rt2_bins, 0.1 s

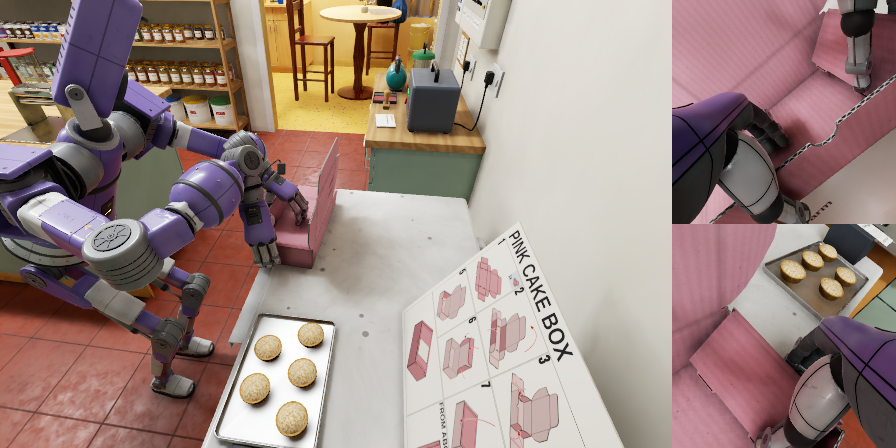R 552 -105 35, 9 20 -98, 30 -94 -16, 57, tips 15 3 124, 21 75 126, 4 74 125, -12 76 122. L 539 48 15, 4 -1 -100, -98 20 -4, 64, tips 15 -8 124, 22 -86 125, 4 -87 125, -12 -86 122. Base. Camera 777 -663 593, -10 77 -63, 99 13 0

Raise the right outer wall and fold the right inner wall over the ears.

0 128 127 127 126 130 127 119 128 128 128 128 128 128 128 127 128 128 127 128 128 128 128 128 128 128 82 128 128 128 128 128 128 128 128 128 128 128 128 128 128 128
